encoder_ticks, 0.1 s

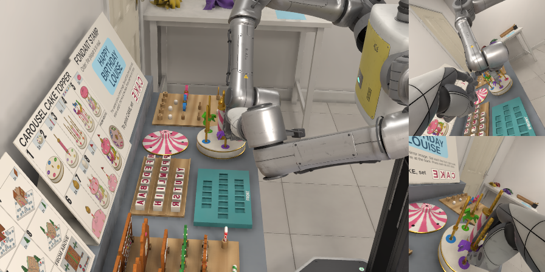R joints 110 10 -113 91 -89 96 -3, 512 -17 992, 25 -17 -95, 22 -95 22, 7, tips 16 32 135, 17 65 136, 7 47 72, -10 45 64. L joints 89 101 -111 115 -12 42 82, 489 300 1137, 9 -33 -94, -25 91 -34, 0, tips 27 -85 102, 31 -119 131, 5 -44 70, -10 -41 63. Torso joints 787. Base. Camera 560 1314 1768, 1 -86 -51, -100 -3 3
3295,2163,758,3089,1039,3139,2009,7,16,32,135,17,65,136,7,47,72,-10,45,64,3059,3199,784,3355,1908,2522,2986,0,27,-85,102,31,-119,131,5,-44,70,-10,-41,63,787,0,0,2048

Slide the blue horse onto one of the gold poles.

3295,2163,758,3089,1039,3139,2008,14,15,29,135,16,71,136,7,47,74,-10,44,68,3059,3199,784,3355,1908,2522,2986,0,27,-85,102,31,-119,131,5,-43,70,-10,-41,63,787,0,0,2048
